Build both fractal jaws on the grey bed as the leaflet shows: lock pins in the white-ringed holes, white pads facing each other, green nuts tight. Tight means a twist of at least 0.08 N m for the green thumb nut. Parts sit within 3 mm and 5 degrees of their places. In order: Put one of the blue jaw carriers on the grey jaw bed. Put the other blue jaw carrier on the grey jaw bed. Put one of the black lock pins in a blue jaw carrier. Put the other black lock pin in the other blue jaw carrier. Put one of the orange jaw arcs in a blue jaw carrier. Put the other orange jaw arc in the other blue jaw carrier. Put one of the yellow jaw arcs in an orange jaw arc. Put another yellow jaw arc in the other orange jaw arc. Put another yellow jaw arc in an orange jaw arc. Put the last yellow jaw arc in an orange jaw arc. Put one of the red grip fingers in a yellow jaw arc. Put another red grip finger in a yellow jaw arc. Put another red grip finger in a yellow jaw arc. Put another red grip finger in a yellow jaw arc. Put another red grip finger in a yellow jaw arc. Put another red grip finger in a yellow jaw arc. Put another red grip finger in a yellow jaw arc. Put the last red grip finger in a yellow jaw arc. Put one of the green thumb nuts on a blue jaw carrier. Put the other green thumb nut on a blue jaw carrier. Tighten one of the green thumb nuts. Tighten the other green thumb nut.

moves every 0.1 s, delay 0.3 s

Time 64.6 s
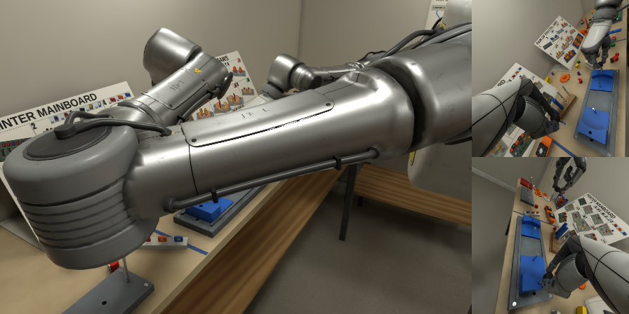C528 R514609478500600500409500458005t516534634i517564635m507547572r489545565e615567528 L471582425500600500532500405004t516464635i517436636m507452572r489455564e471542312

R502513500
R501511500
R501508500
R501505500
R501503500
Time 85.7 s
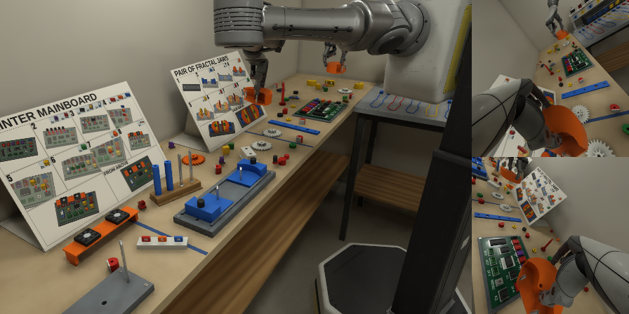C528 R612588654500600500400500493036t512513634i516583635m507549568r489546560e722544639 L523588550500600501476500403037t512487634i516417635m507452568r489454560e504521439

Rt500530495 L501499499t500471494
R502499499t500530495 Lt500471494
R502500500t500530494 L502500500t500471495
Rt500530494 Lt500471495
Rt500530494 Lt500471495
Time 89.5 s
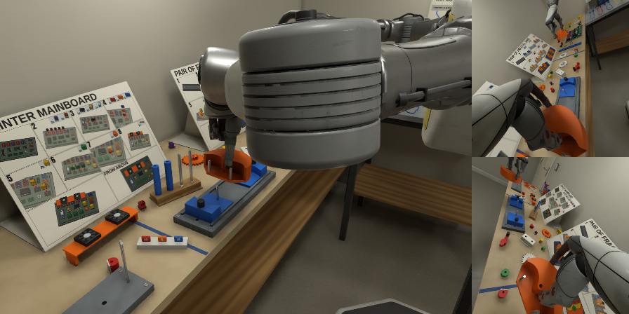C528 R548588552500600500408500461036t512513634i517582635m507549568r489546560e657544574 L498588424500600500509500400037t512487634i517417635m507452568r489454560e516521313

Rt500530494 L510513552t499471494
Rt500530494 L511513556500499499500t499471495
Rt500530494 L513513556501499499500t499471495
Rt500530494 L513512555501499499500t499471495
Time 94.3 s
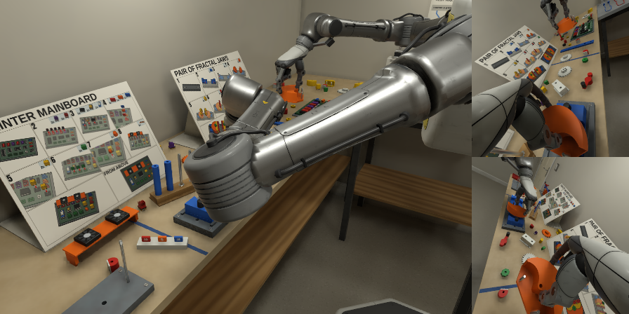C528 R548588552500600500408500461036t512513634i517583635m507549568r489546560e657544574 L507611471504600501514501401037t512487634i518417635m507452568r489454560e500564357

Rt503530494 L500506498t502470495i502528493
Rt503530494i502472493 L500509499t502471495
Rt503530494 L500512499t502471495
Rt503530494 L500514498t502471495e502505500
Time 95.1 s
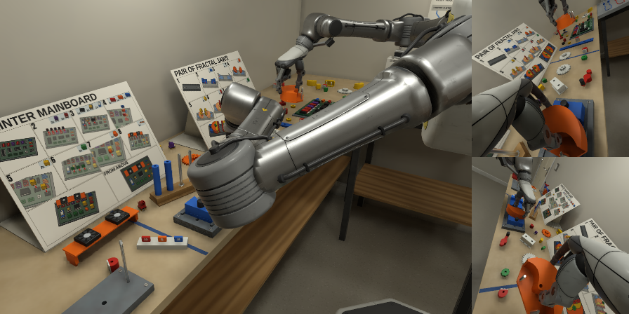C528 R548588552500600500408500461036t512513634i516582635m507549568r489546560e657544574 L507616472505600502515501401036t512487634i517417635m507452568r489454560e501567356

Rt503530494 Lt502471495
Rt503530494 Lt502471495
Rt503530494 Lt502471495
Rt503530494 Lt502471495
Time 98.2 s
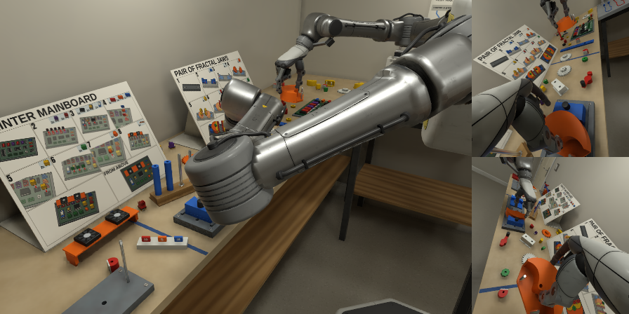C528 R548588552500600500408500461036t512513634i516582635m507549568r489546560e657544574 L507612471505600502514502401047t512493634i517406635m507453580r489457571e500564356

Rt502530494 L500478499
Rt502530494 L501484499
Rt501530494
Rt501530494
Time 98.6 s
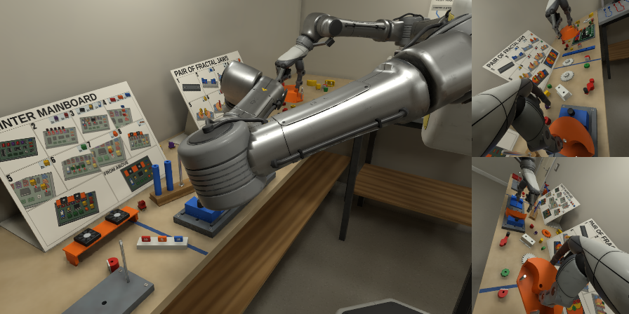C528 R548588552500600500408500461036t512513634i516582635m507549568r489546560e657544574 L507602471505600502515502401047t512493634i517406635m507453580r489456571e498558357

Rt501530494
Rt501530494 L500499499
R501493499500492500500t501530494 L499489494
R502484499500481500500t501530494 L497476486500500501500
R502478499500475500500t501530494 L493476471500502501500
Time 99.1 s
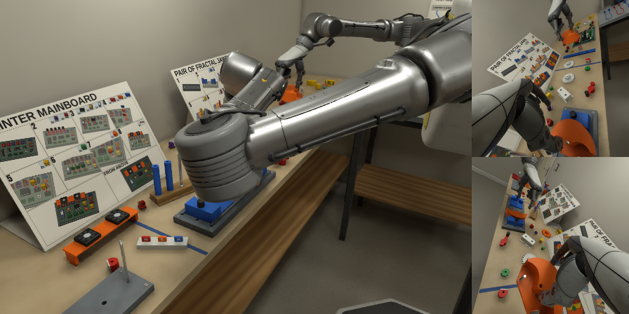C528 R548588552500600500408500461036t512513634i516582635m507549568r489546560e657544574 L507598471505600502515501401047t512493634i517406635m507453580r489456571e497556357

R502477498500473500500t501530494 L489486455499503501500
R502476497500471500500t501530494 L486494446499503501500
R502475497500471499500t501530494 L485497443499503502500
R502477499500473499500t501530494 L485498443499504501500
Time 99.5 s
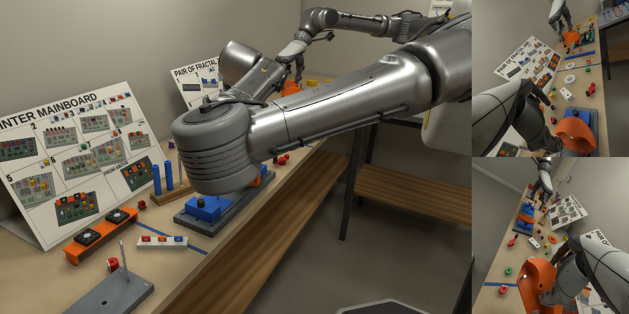C528 R548583552500600500419500442036t512513634i516582635m507549568r489546560e654541574 L505591466504600502514502401047t512493634i517406635m507453580r489456571e497550351

R501479500500475499500t501530494 L486498444499504501500
R501486500500482499500t501530494 L488498452499503501500
R501493499t501530494 L490499462499502501500
Rt501530494 L494499477
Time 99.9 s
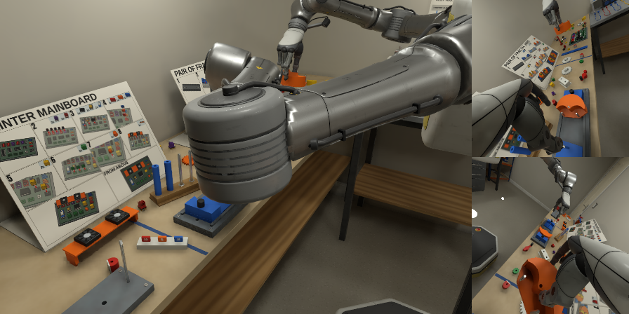C528 R549574552499600500448500415036t512513634i516582635m507549568r489546560e645539575 L499590443501600501509501400047t512493634i517406635m507453580r489456571e505537329

Rt501530494 L498499490
Rt501530494
Rt501530494
Rt501530494
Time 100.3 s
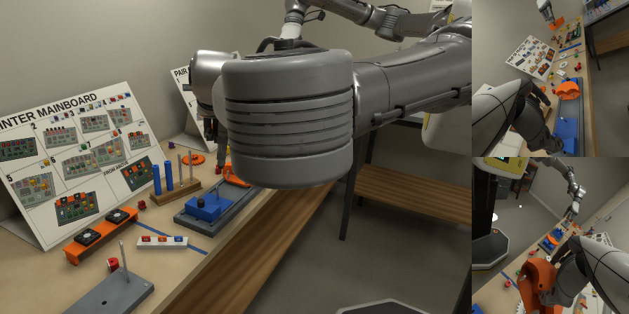C528 R549570552500600500462500407036t512513634i516582635m507549568r489546560e640538574 L494589427500600501505501400047t512493634i517406635m507453580r489456571e513526316

Rt501530494
Rt501530494
Rt500530494 L502499500
Rt500530494
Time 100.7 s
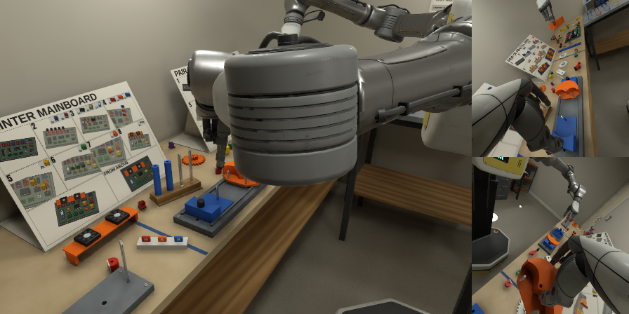C528 R549571552500600500462500407036t512513634i516582635m507549568r489546560e640538574 L494589426500600500506500400047t512493634i517406635m507453580r489456571e514526316

Rt500530494i504472493
Rt500530494
Rt500530494
Rt500530494 B500502501
Rt500530494 B501509508
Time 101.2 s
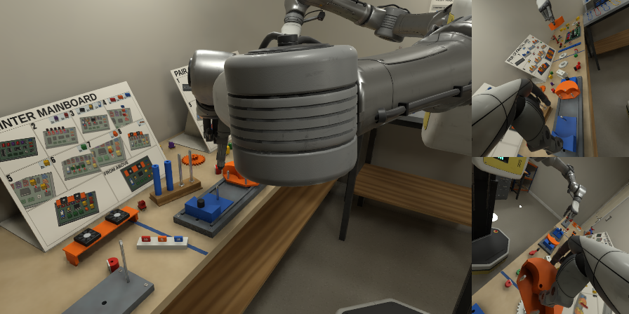C528 R549571552500600500462500407036t512513634i516582635m507549568r489546560e640538574 L494589427500600500506500400047t512493634i517406635m507453580r489456571e514526316

Rt500530494 B503521519
Rt500530494 B505535530
Rt500530494 B507547540
Rt500530494 B508556548
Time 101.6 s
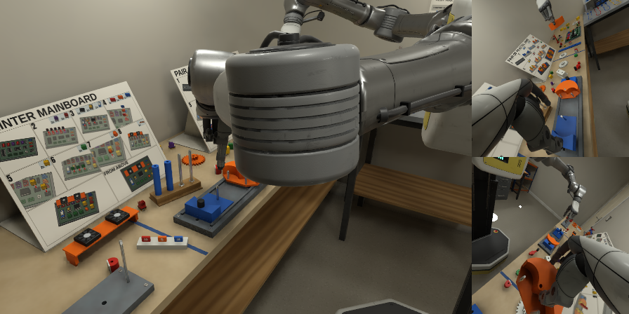C528 R547571551500600500463500407036t512513634i518582635m507549568r489546560e638538573 L494589425500600500506500400047t512493634i517406635m507453580r489456571e514526314

Rt501530494 B508561553
Rt501530494 B507564555
Rt501530494 B507564555
Rt501530494 B507560552
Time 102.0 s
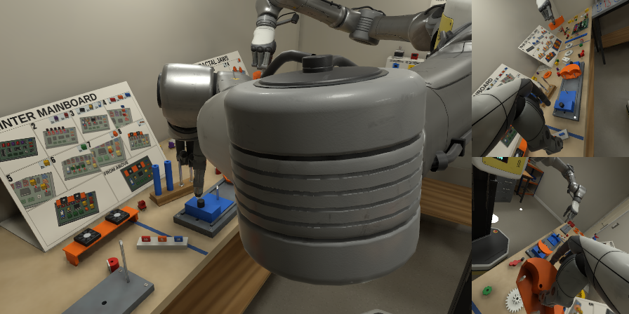C528 R521571525500600500473500404036t512513634i518582635m507549568r489546560e609538558 L482590394500600500517500402047t512493634i517406635m507453580r489456571e514526287

Rt501530494 B507553546
Rt501530494 B506542537
Rt501530494 B505531527
Rt501530494 B502517515
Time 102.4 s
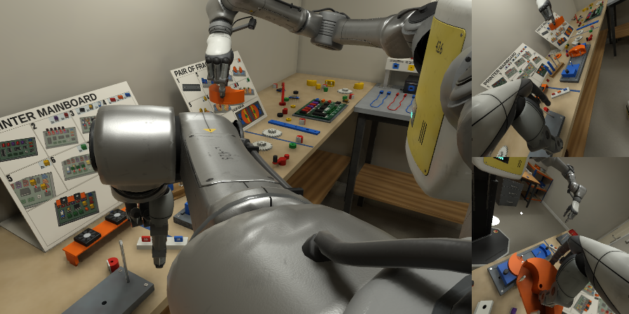C528 R490570485500600500489500401036t512513634i518583635m507549568r489546560e572538531 L471589349500600500532500405047t512493634i517406635m507453580r489456571e520525248

Rt501530494
Rt501530494
Rt501530494
Rt502530494
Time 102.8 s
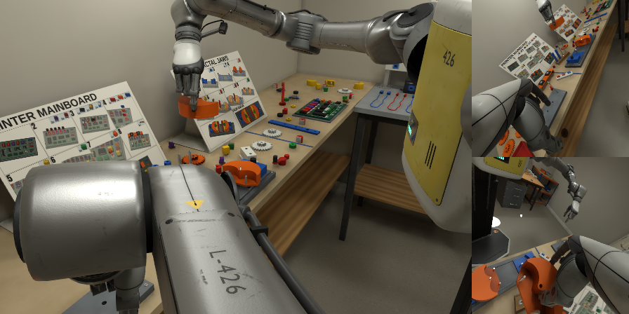C528 R476571461501600501497501400036t512513634i518583635m507549568r489546560e554538515 L469590325500600501540501408047t512493634i517406635m507453580r489456571e526526229

Rt502530494
Rt502530494 L501500498
Rt502530494i502472493
Rt502530494
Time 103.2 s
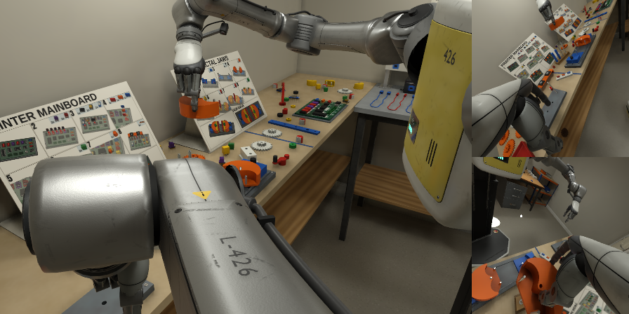C528 R476571462500600500497500400036t512513634i518583635m507549568r489546560e553538515 L469589326500600500540500408047t512493634i517406635m507453580r489456571e526526229

Rt502530494
Rt502530494
R502501497t502530494 L502499503
R506512486500499500500t502530494 L505499521
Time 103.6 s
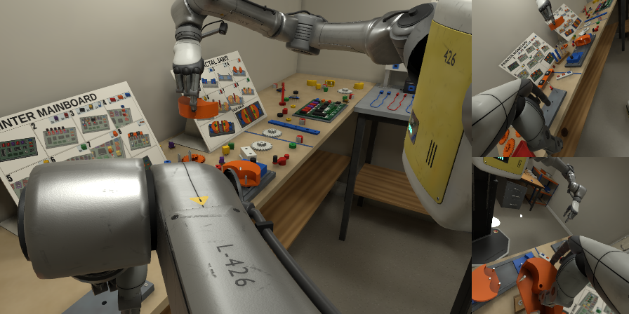C528 R476571462500600500497500400036t512513634i517583635m507549568r489546560e554538515 L469589325500600500540500408047t512493634i517406635m507453580r489456571e526526228

R511525474500498501500t502530494 L509500541
R514534467500497501500t502530494 L511500555
R515536464500497501500t502530494 L512500557
R516537462499496501500t502530494 L511499550
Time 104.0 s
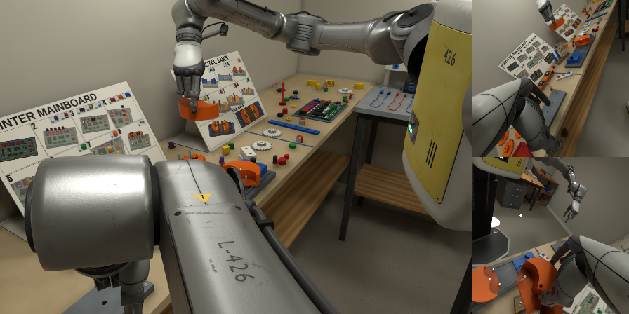C528 R477573460500600500497500400036t512513634i517583635m507549568r489546560e554539515 L470589329500600500540500408047t512493634i517406635m507453580r489456571e524528230

R516536462499496501500t502530494 L509499538
R514535466t502530494 L506498521
R512531473500498500500t502530494 L503499507
R508525482t502530494
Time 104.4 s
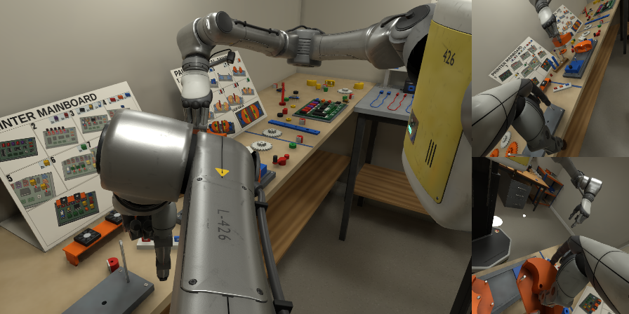C528 R482588445499600500502500400036t512513634i517583635m507549568r489546560e554549513 L474590351500600500540500408047t512493634i517406635m507453580r489456571e508543242

R505520489499499501500t502530494
R503514495t502530494
R502510498t502530494
R502507500t502530494
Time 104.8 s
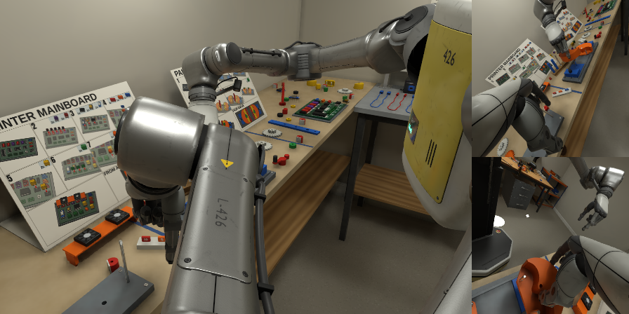C528 R487601434500600500505500400036t512513634i517583635m507549568r489546560e553558510 L475590357500600500540500408047t512493634i517406635m507453580r489456571e504546247

R501504500t502530494
R501502500t502530494
R501501500t502530494
R501501500t502530494
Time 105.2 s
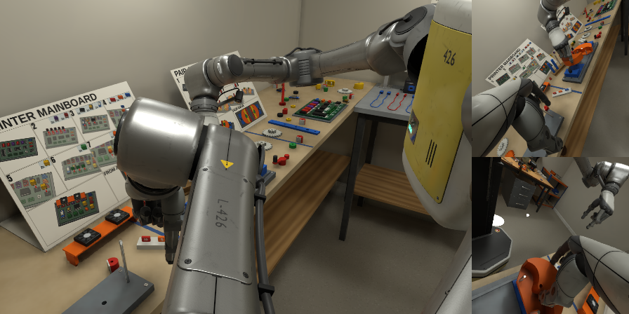C528 R488607432499600499506499400036t512513634i517583635m507549568r489546560e554561509 L475590357500600500540500408047t512493634i517406635m507453580r489456571e505546247

Rt503530494
Rt503530494
Rt503530494
Rt503530494
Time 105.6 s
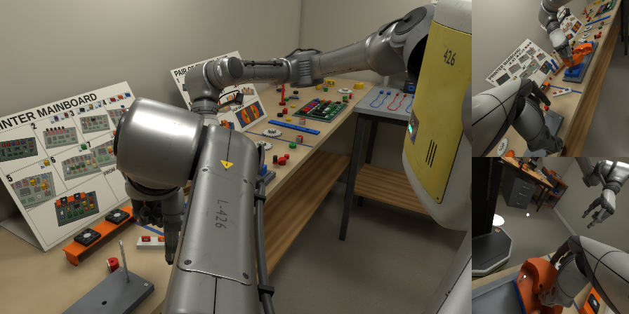C528 R488608432499600499506499400036t512513634i517583635m507549568r489546560e554562509 L475590356500600500540500408047t512493634i517406635m507453580r489456571e505546247

R501499500500501500500t503530494
R502501499500502500500t503530494
Rt503530494
R502501500t503530494
Rt503530494
R501500500t503530494
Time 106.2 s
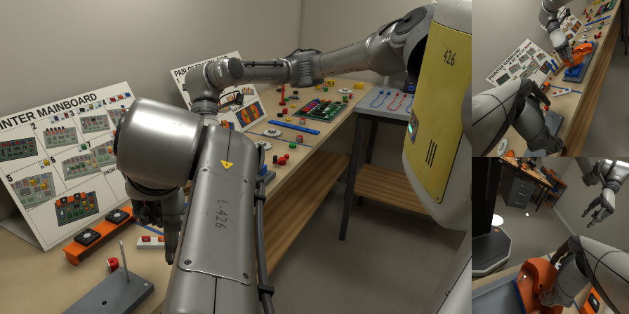C528 R488608432499600499504499400036t512513634i517583635m507549568r489546560e554562509 L475590356500600500540500408047t512493634i517406635m507453580r489456571e505546246

Rt503530494
Rt503530494
Rt503530494
Rt503530494
Rt503530494
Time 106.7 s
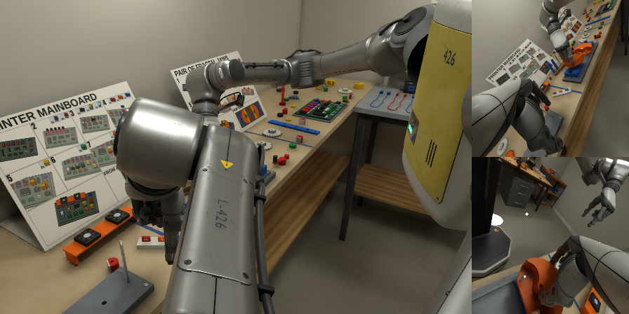C528 R488609432499600499504499400036t512513634i517583635m507549568r489546560e554562509 L475590356500600500540500408047t512493634i517406635m507453580r489456571e505546247

R500499499t503530494
Rt503530494
Rt503530494
Rt503530494
Rt503530494
Rt503530494
R502500501t503530494
R502501501500501500500t503530494
R501501501t503530494
R501502500t503530494
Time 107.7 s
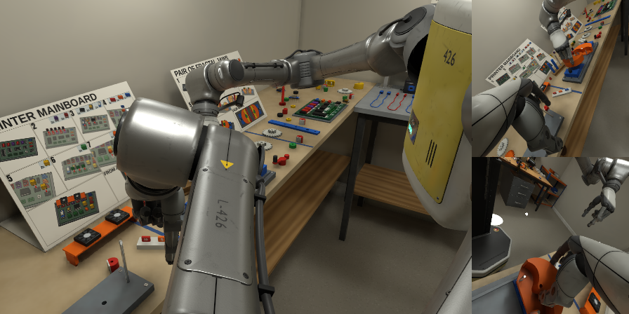C528 R488609432499600499504499400036t512513634i517583635m507549568r489546560e554562509 L475590356500600500540500408047t512493634i517406635m507453580r489456571e505546247

R501504500t503530494
R501503500t503530494
Rt503530494
Rt503530494
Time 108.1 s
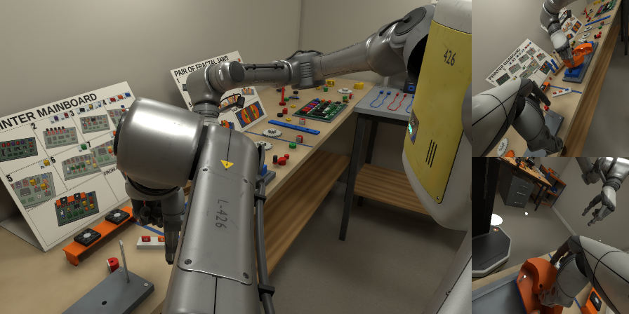C528 R488610432499600499503499400036t512513634i517583635m507549568r489546560e555563509 L475590356500600500540500408047t512493634i517406635m507453580r489456571e505546246

R501499499t503530494
Rt503530494
Rt503530494
R501500500t503530494
R501502499t503530494
R501504499t503530494
R501505500t503530494
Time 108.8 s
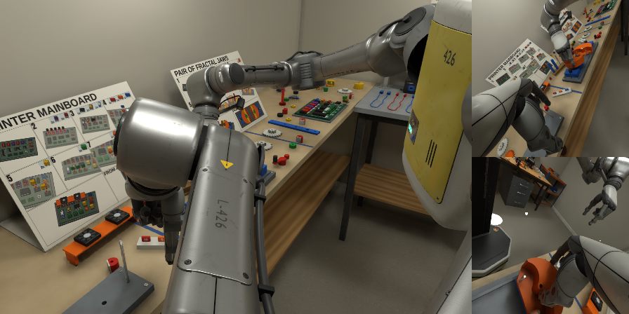C528 R488611432499600499503499400036t512513634i517583635m507549568r489546560e555563509 L475590356500600500540500408047t512493634i517406635m507453580r489456571e505546247

R501507500t503530494
R501508500t503530494
R502509500t503530494
R501510500t503530494
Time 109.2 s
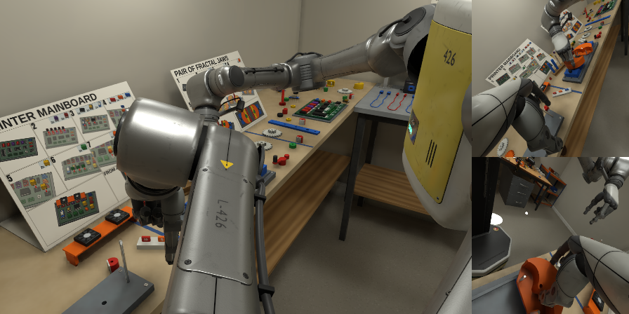C528 R488613432499600499503499400036t512513634i517583635m507549568r489546560e555564508 L475590356500600500540500408047t512493634i517406635m507453580r489456571e505546247

R501510500t503530494
R501507499t503530494
Rt503530494
R501500500t504530494
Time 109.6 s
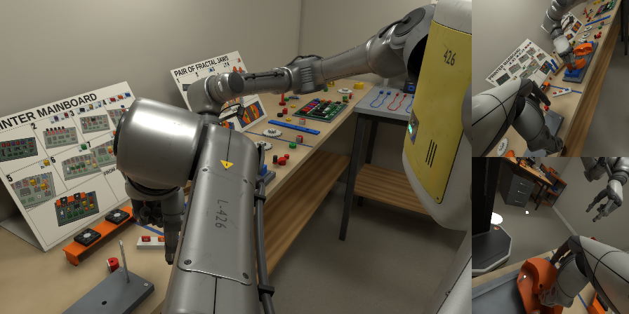C528 R488617432499600499503499400036t512513634i517583635m507549568r489546560e556566508 L475590356500600500540500408047t512493634i517406635m507453580r489456571e505546247

Rt504530494
Rt504530494
Rt504530494
Rt504530494
Rt502515499i501486498
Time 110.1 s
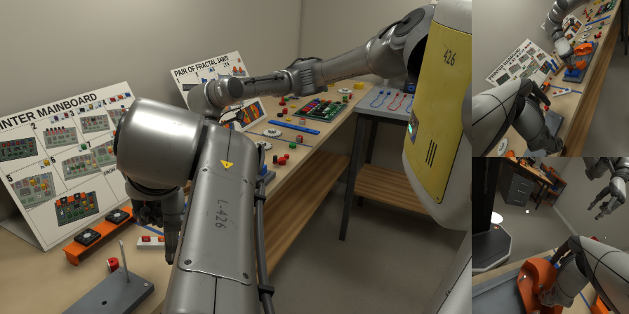C528 R488619432499600499503499400036t512513634i517583635m507549568r489546560e556567507 L475590356500600500540500408047t512493634i517406635m507453580r489456571e505546247

Rt500499500i500499500
Ri500501500
hold
Rt500501500i500501500
Rt500499500
Rt499496500i500505500m500500501
Rt499494500i500510500m500499506r500498505
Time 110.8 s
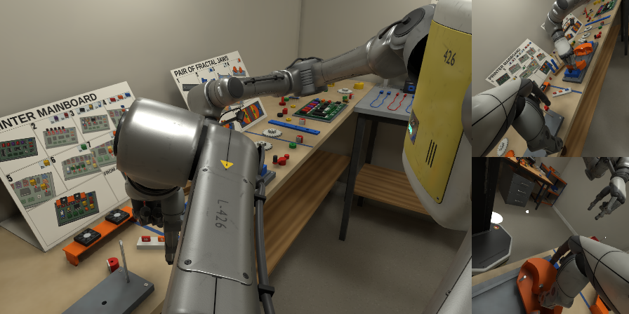C528 R488619432499600499503499400039t512511634i517585635m507549568r489546560e556567507 L475590356500600500540500408047t512493634i517406635m507453580r489456571e505546247

Rt500496500i500508500m500498508r500499506
Rt500499500m500498508r500499506
R501498500t500502500m500500506r500499506
R501496500
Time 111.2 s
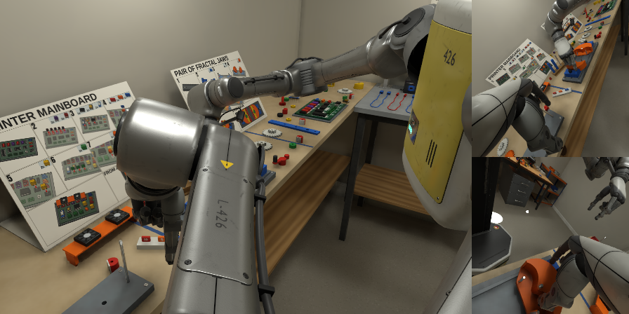C528 R488619432499600499503499400047t511507634i517593636m507548571r489545563e556567507 L475590356500600500540500408047t512493634i517406635m507453580r489456571e505546247

R501492500m500501502r500499503
R501486499
R501477499m500500501
R501467500e493481505
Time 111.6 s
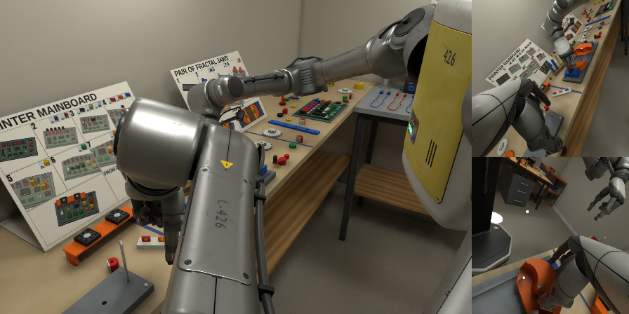C528 R488618432499600499503499400047t512508634i517594636m507547579r489544570e556567507 L475590356500600500540500408047t512493634i517406635m507453580r489456571e505546247

R501460500t500502500i499497500
R501455500t501506500i500493500
R497458507500505500500t502509500i500490500
R491464520500514499500t502510500i500490500
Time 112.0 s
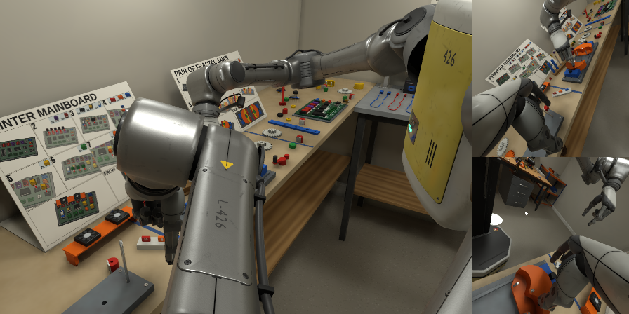C528 R488610432498600499503499400047t512508634i517594636m507547580r489543571e555562509 L475590356500600500540500408047t512493634i517406635m507453580r489456571e505546247

R484474533500523499500t500505500
R480487541500529500500t500497500i500499500
R478497545500533500500t500498500i500499500
R478500547500534500500t500502500
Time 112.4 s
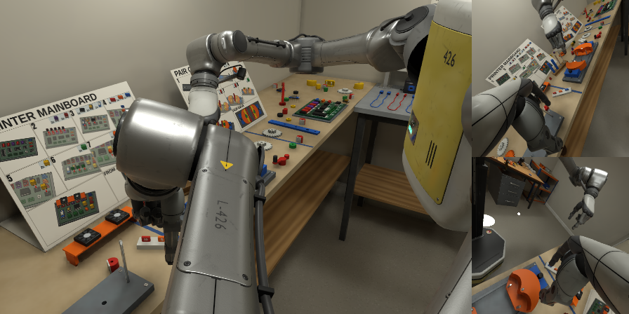C528 R485591437499600500490500401031t513518634i516583636m507547580r489543571e555553513 L475590356500600500540500408047t512493634i517406635m507453580r489456571e505546247

R477500547500534500500i500499500
R477500546500534501500t500506499i500494499
R477500546501534501500t501514498i502485497m500500497r500501497
R477500546501534501500t500501500i500501500m499500500r500500501
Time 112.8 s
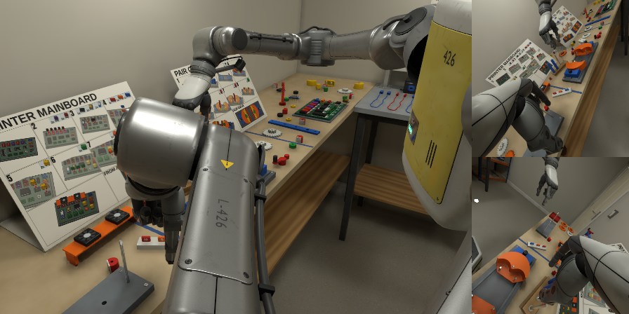C528 R475589456500600500446500416031t513517634i516581636m507547580r489543571e564548518 L475590357500600500540500408047t512493634i517406635m507453580r489456571e505546246

R477500546501534501500m500500501r500500501
R477500547501534501500m500500502
R477500547501534500500
R476500547501534500500
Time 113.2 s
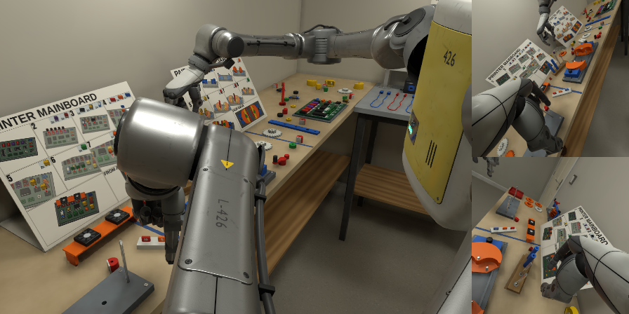C528 R465589476500600500412500452021t514525633i517576635m507547579r489543570e569547519 L475590357500600500540500408047t512493634i517406635m507453580r489456571e505546246

R472500546501532501500
R468500545502528501500
R463502541502521501500
R458506536502512501500
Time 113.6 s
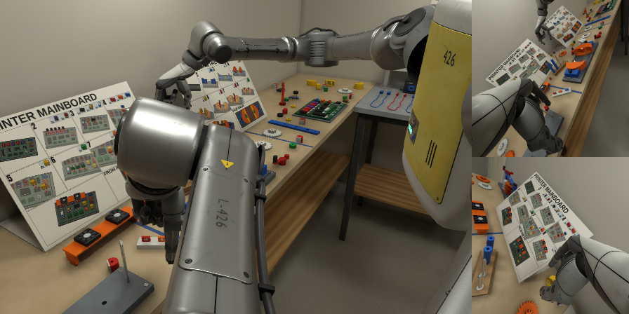C528 R455589496501600499400501498027t514521634i516581635m507547580r489544571e567549518 L475590357500600500540500408047t512493634i517406635m507453580r489456571e505546247

R462518527
R473536516501501500500
R487548508e484519484
R496550502
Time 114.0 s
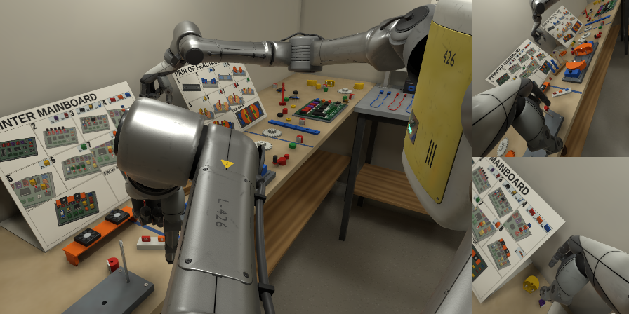C528 R439591513500600499403501523027t514521634i516581635m507547580r489544571e554552512 L475590357500600500540500408047t512493634i517406635m507453580r489456571e505546247

R501543499 L502499500
R501534498
R501524498501500501500
R501515498
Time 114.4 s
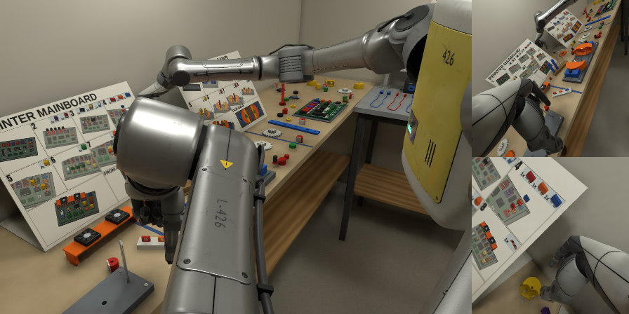C528 R433610516501600499403501524027t514521634i516581635m507547580r489544571e546558506 L475590357500600500540500408047t512493634i517406635m507453580r489456571e505546246

R502510499
R501506499
R501504499
R501502499
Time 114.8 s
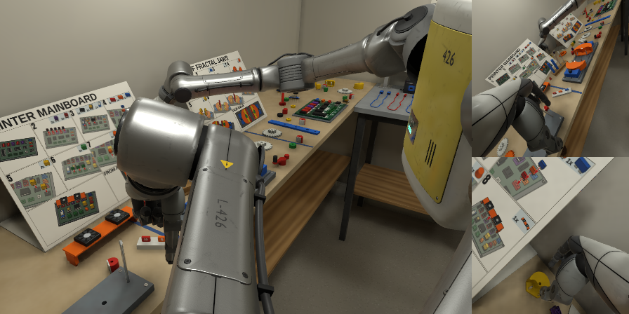C528 R433619516500600499403500524027t514521634i516581635m507547580r489544571e546563504 L475590357500600500540500408047t512493634i517406635m507453580r489456571e505546247

hold
R501499500
hold
R501499499
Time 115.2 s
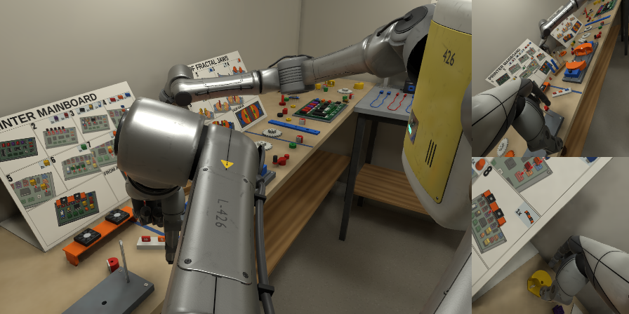C528 R433621516500600500403500524027t514521634i516581635m507547580r489544571e546565503 L475590357500600500540500408047t512493634i517406635m507453580r489456571e505546247

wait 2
R500505499500501500500
R499511499500502500500
R499514498
R500512498t500502500i500499500
R501507499t501505500i500495500
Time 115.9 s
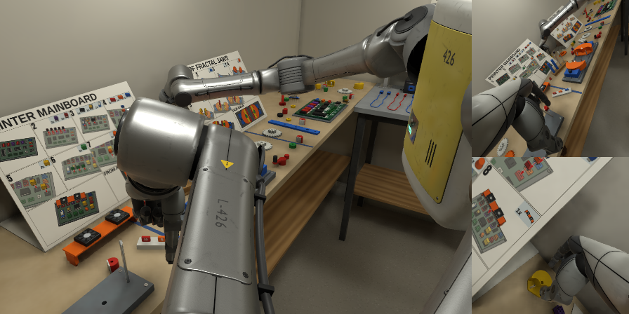C528 R433622516500600500403500524027t514521634i516581635m507547580r489544571e546565503 L475590357500600500540500408047t512493634i517406635m507453580r489456571e505546247

R502502500
Rt501504500i500495500
R501500499t501503500i500495500
Ri500495500
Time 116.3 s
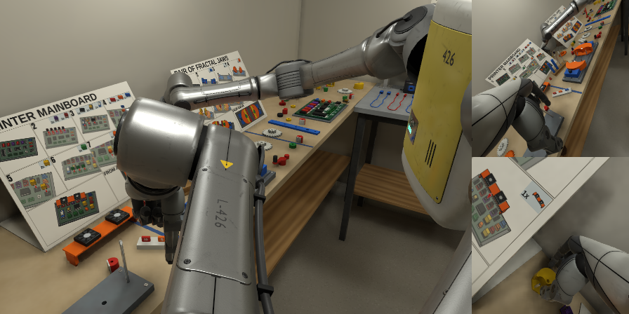C528 R432627515500600500403500526025t514523634i516579635m507547580r489544571e545568501 L475590357500600500540500408047t512493634i517406635m507453580r489456571e505546247

R501499499t501503500i500495500
Rt500499500i500499500
Rt500503500i500496499m500500499
Rt501508499i501492498m500500497r500500497
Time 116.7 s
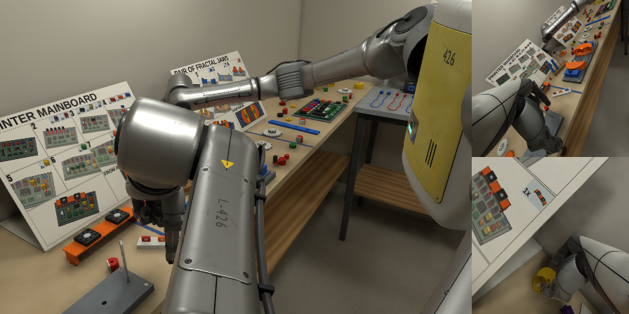C528 R432628515500600500403500526017t515527634i517573636m507547580r489544571e545568500 L475590357500600500540500408047t512493634i517406635m507453580r489456571e505546247

Rt501511497i501490497m500500496
R501496500t501510498r500500497
R501490500t501511498i501489498m500500497r500500497
R501475499t501511498i501490498m500500497r500500497
